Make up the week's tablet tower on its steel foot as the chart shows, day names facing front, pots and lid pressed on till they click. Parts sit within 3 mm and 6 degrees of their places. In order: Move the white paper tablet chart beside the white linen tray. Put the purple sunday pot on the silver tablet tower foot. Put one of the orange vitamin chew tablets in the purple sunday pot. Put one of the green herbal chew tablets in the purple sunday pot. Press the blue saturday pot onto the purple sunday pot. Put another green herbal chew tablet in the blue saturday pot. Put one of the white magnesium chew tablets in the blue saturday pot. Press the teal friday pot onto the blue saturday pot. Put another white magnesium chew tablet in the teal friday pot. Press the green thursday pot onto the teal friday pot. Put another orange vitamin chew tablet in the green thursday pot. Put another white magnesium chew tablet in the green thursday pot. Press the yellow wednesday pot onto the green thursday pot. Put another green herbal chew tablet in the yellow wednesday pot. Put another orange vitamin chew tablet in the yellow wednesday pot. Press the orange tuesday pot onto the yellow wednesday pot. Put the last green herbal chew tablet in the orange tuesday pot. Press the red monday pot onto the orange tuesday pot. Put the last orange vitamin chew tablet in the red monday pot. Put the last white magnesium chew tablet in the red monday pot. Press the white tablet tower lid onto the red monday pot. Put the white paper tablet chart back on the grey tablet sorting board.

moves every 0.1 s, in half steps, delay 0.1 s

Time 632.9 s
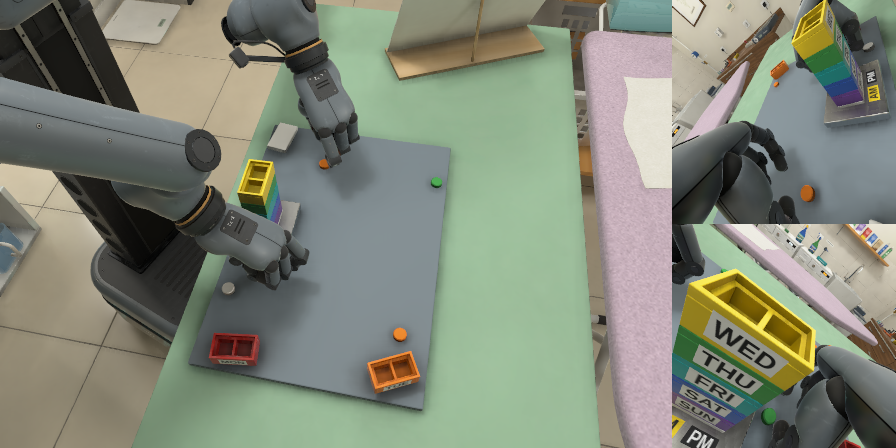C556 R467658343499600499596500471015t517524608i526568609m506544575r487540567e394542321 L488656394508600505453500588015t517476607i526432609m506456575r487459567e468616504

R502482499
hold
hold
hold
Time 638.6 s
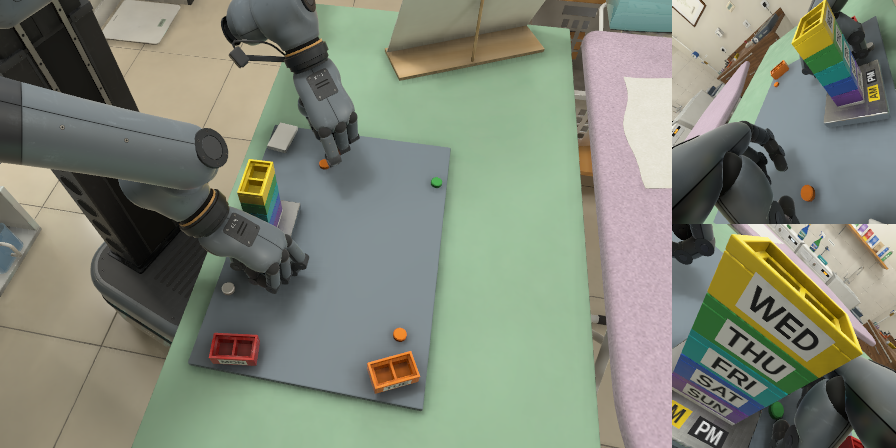C556 R467664343497600492596500471015t517524608i526568609m506544575r487540567e399546322 L488656394508600505453500588015t517476607i526432609m506456575r487459567e468616504

R497514499
hold
hold
hold
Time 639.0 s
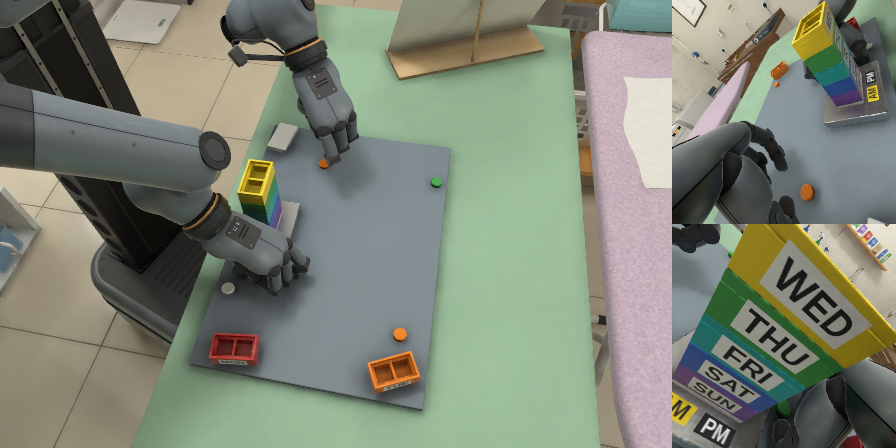C556 R467666343498600491596499471014t517525607i526568608m506544575r487540567e399549322 L488656395508600505453500588015t517476607i526432609m506456575r487459567e468616504

R499494498504500500500
R499476498511500498500e485474497
R499452498512500497500
R499438498511498498500
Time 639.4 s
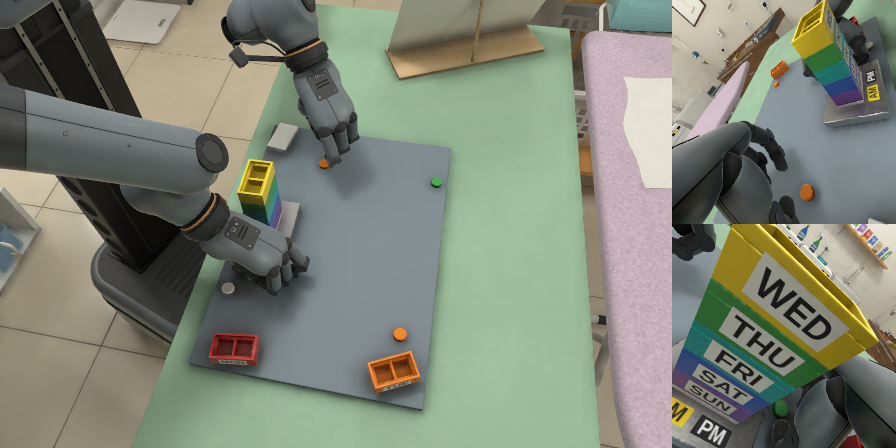C556 R467664343499600495596500471015t517525608i526568609m506544575r487540567e398546321 L488656394508600505453500588015t517476607i526432609m506456575r487459567e468616504

R500444500
R500462500503500501500
R500484500
hold
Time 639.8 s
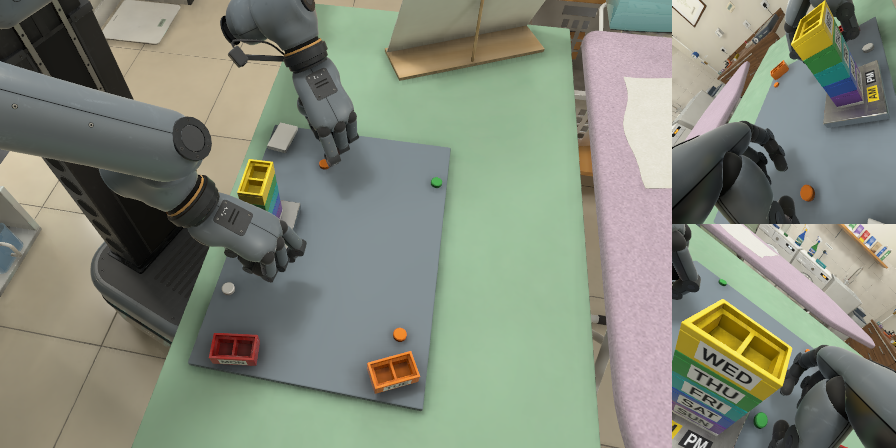C556 R467653343499600500596500471015t517524608i526568609m506544575r487540567e393537322 L488656394508600505453500588015t517476607i526432609m506456575r487459567e468616504

R500500500
hold
R498502501
R501516502496500500500
